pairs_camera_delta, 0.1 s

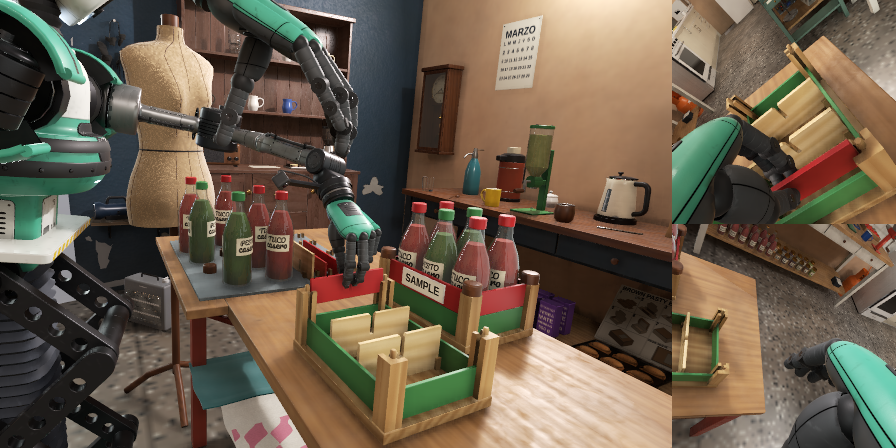R -52 -84 426, -7 97 21, 100 8 -3, 96, tips 15 -12 123, 21 106 124, 4 106 125, -13 107 122, -28 104 102. L 20 94 758, 0 99 14, -50 -12 86, 1, tips 14 -39 125, 23 -55 125, 7 -56 125, -11 -43 56, -22 -42 51. Base. Camera 368, 6 -98 -21

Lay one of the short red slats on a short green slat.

R: position x=+0 y=+0 z=+0 thumb thumb_x=+0 thumb_y=+0 thumb_z=+0 index index_x=+0 index_y=+0 index_z=+0 middle middle_x=+0 middle_y=+0 middle_z=+0 ring ring_x=+0 ring_y=+0 ring_z=+0 | L: position x=+0 y=+12 z=+2 rotation rx=+0.7 ry=-0.7 rz=+1.2 grip=-1 thumb thumb_x=+1 thumb_y=-12 thumb_z=-4 index index_x=-1 index_y=+6 index_z=-2 middle middle_x=-1 middle_y=+6 middle_z=-3 ring ring_x=+0 ring_y=+0 ring_z=+0 little little_x=+1 little_y=+0 little_z=+0 | base forward=+0 left=+0 turn_left=+0.0
